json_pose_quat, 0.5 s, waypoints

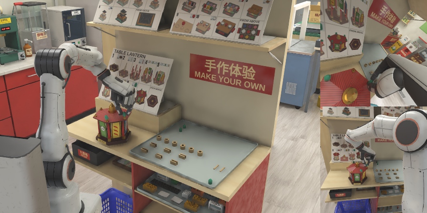R 592 -69 168, -3 0 -100, 16 -99 -1, 1, tips 22 51 176, 22 83 178, 10 64 89, -15 61 79, -31 59 72. Base. Camera -814 -572 831, 90 21 -39, 22 -97 0
{"arm": {"position": [0.592, -0.069, 0.168], "rotation": [0.002, -0.997, -0.080, 0.013], "gripper": 0.001, "thumb": [0.022, 0.051, 0.176], "index": [0.022, 0.083, 0.178], "middle": [0.010, 0.064, 0.089], "ring": [-0.015, 0.061, 0.079], "little": [-0.031, 0.059, 0.072]}, "base": [0.000, 0.000, 0.000]}

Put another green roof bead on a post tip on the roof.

{"arm": {"position": [0.593, -0.069, 0.158], "gripper": 0.000, "thumb": [0.022, 0.061, 0.172], "index": [0.024, 0.071, 0.174], "middle": [0.009, 0.064, 0.089], "little": [-0.030, 0.059, 0.073]}}
